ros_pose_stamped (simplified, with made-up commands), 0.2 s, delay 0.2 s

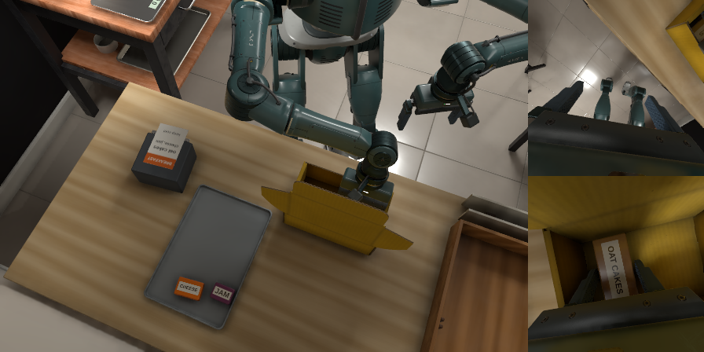R 567 -66 25, 37 -21 -90, -49 -87 0, 65. L 399 119 146, 0 0 -100, 0 -100 0, 110. Base. Camera 878 -299 1014, -41 3 -91, 12 99 -2
right_pose: {position: {x: 0.5670, y: -0.0663, z: 0.0246}, orientation: {x: 0.944, y: -0.247, z: 0.211, w: 0.056}}
right_gripper: {position: 0.0648}
left_pose: {position: {x: 0.3991, y: 0.1195, z: 0.1456}, orientation: {x: 1.000, y: 0.000, z: 0.000, w: 0.000}}
left_gripper: {position: 0.1100}
base: {forward: 0.0000, left: 0.0000, turn_left: 0.000}

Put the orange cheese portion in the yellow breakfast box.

right_pose: {position: {x: 0.5641, y: -0.0688, z: 0.0628}, orientation: {x: 0.945, y: -0.246, z: 0.209, w: 0.060}}
right_gripper: {position: 0.0808}
left_pose: {position: {x: 0.3991, y: 0.1195, z: 0.1455}, orientation: {x: 1.000, y: 0.000, z: 0.000, w: 0.000}}
base: {forward: -0.0002, left: -0.0001, turn_left: 0.000}
